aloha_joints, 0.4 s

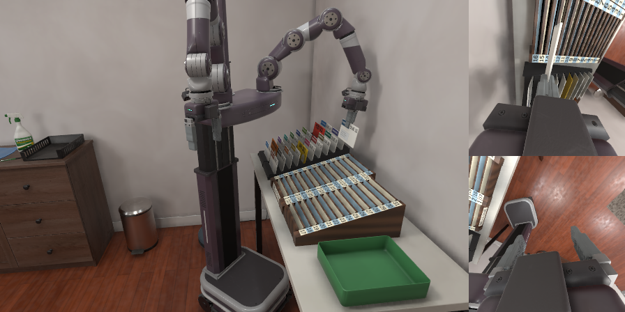R joints 55 6 17 130 0 26 -55, 215 -405 394, 0 0 -100, 0 -100 0, 94. L joints 24 44 7 103 5 36 -75, 402 328 293, -14 -12 -98, -71 -68 18, 2. Torso joints 952. Base. Camera 831 -978 671, -61 70 -37, 77 64 -5
[0.420, 0.773, 0.122, 1.794, 0.093, 0.628, -1.310, 0.02, 0.953, 0.113, 0.298, 2.270, 0.001, 0.455, -0.953, 1.00, 0.952, 0.000, 0.000, 0.000]

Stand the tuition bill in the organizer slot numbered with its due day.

[0.276, 0.948, 0.112, 1.609, 0.146, 0.634, -1.210, 0.00, 0.955, 0.112, 0.298, 2.272, 0.003, 0.455, -0.957, 1.00, 0.952, 0.000, 0.000, 0.000]
